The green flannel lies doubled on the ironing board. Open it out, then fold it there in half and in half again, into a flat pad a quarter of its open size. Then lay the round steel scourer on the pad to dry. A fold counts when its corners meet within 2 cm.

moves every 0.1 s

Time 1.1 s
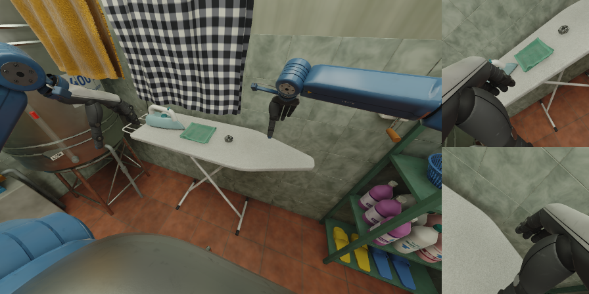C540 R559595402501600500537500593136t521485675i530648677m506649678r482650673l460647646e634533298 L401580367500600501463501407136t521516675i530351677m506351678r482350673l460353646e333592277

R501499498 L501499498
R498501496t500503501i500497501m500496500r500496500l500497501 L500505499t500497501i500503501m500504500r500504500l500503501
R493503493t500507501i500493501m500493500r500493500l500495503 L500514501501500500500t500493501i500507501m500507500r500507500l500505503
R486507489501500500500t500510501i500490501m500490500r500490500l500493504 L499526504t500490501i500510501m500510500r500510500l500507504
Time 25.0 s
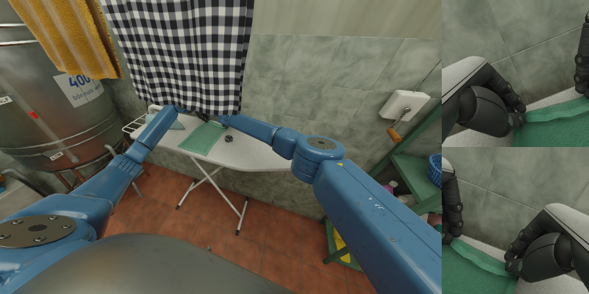C541 R504635468487590542539465585000t521557677i530572679m505571679r482570673l461573655e566574323 L472634485539590521469534411000t521444677i530426679m505426678r482430673l461427655e399616344

Rt500492500i500510501m500513500r500514501l499514500 Lt501507499i500491499m500490500r500491500l499486501
Rt501490500i500513500m501513500r500511500l500511500 Lt500509500i500485501m500489500r500485501l500489500
Ri500511500m500510500r500510500l500508500 Li500490500r500489500l500492500
Ri500505499r500505499l501505500 Li500496500l501495499
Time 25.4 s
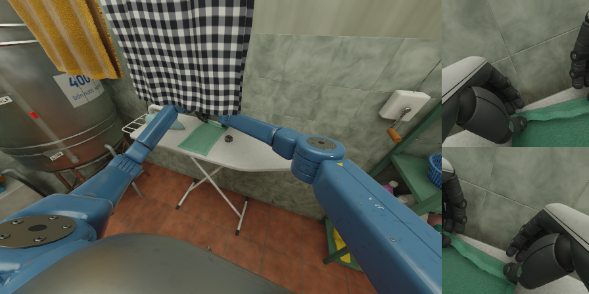C541 R504635468487590542539465585015t522548677i530585679m506584678r482584673l460586655e566574323 L472634485539590521469534411017t521452676i530413679m506415678r482415673l460414655e399616344

Rm500502500
hold
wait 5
L501497498
hold
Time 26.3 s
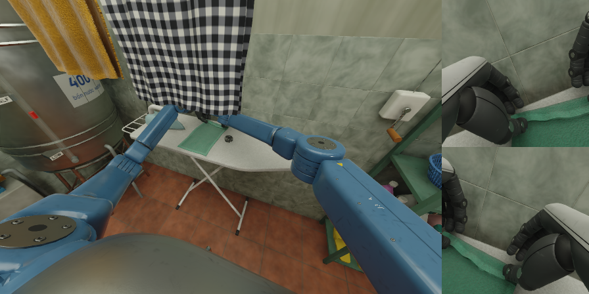C541 R504635468487590542539465585018t522547677i530586678m506586678r482587672l461590655e566574323 L472634484539590521469534411018t521453677i530414678m506414678r482413673l461411655e399616344

hold
hold
R504500503503498499500 L502499503504500499500
R507501509506495498500 L504500509507500498500
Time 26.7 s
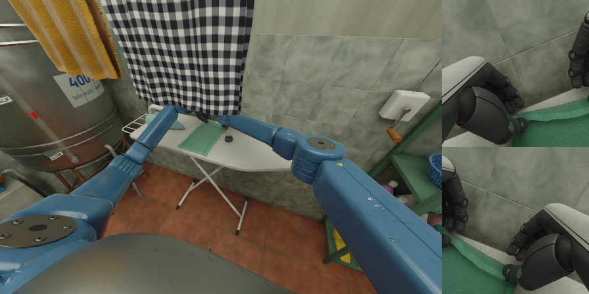C541 R505635469487589544538464585018t522547677i530586678m506586678r482587672l461590655e566574323 L472634485539589523470536412018t521453677i530414678m506414678r482413673l461411655e400616344

R510501512507495497500 L505500512507500497500
R510499512508495497500 L505498512507500497500
R508494509506496498500t499500499 L503493509506500498500
R506488506504497499500 L502487506504500499500
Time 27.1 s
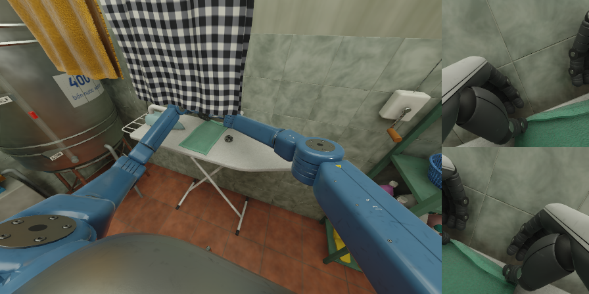C541 R508634475487585550530455584019t522546677i530586678m506586678r482587672l461590655e566576323 L474633491543585531470545416018t521454677i530414678m506414678r482413673l461411655e403617345

R502477499501499501500 L500477502501502500500
R500470493499500501500 L499470497498503501500
R500470493498500501500 L498470496498503501500
R500479494 L498478497498502501500
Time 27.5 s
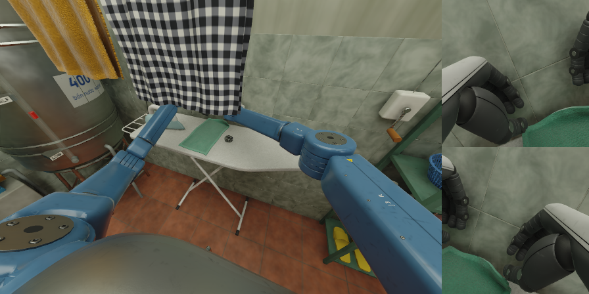C541 R508623474486585550529455585018t521547676i530586678m506586678r482587672l461590655e570570324 L473622491543586529467544417018t521454677i530414678m506414678r482413673l461411655e402613348

R500489496 L499490498
R500496498499500500500
hold
R501498498
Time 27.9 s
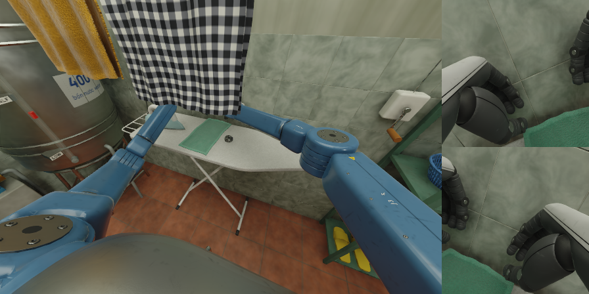C541 R508622474486586549529456585018t521547676i530586678m506586678r482587672l461590655e571568324 L473621491543586527467543416018t521454677i530414678m506414678r482413673l461411655e402611348

hold
hold
R502498497
R502498497 L501498498
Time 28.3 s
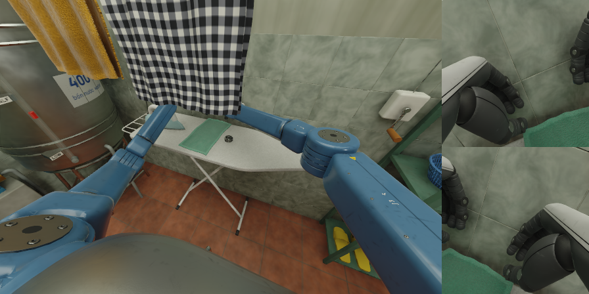C541 R508622474486586549529456585018t521547676i530586678m506586678r482587672l461590655e571568324 L473621491543586528467543416018t521454677i530414678m506414678r482413673l461411655e402611348

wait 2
L500498498
hold
R499498493t500498500i500502500m500502500r500502500l500502500e496505500 L498497493500501501500t500502500i500498500m500498500r500497500l500497500
R496497484498499500500e505505498 L494497485499501502500
